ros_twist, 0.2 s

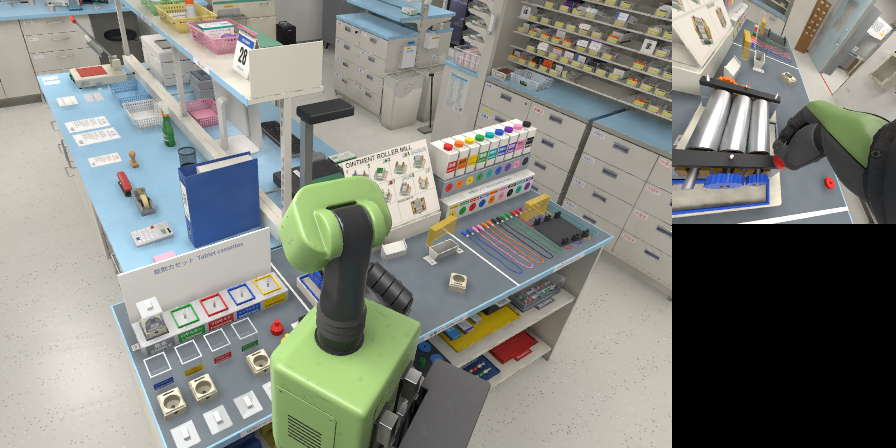R 393 -642 139, 8 -9 -99, -77 -64 -1, 0, tips 28 50 117, 23 60 125, 6 60 124, -10 41 60. Base. Camera -156 406 1209, 39 -71 -58, -86 -51 5

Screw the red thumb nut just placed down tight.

twist: {linear: {x: 0.000, y: 0.000, z: 0.000}, angular: {x: 0.00, y: 0.00, z: 0.00}}
gripper: {position: 0.040}
thumb: {thumb_x: -0.012, thumb_y: -0.033, thumb_z: 0.001}
index: {index_x: 0.002, index_y: 0.017, index_z: -0.001}
middle: {middle_x: -0.002, middle_y: 0.027, middle_z: 0.000}
ring: {ring_x: 0.000, ring_y: 0.000, ring_z: 0.000}
cmd_vel: {linear: {x: 0.000, y: 0.000}, angular: {z: 0.00}}
